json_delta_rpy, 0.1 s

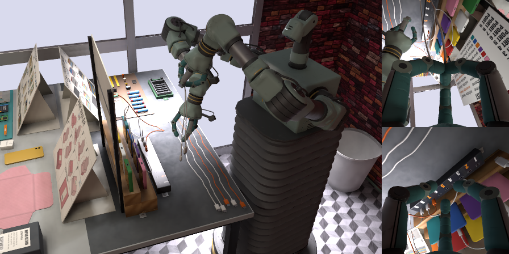R 428 -150 163, 36 8 -93, 91 20 37, 30, tips 0 -23 146, 20 12 147, -20 12 146. L 497 -29 479, 31 -36 -88, 80 60 4, 0, tips 0 6 134, 8 -5 133, -5 -3 134. Base. Camera 1034 944 1116, -41 -70 -59, -87 49 3

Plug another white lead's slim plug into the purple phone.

{"right": {"grip": 0.22}}
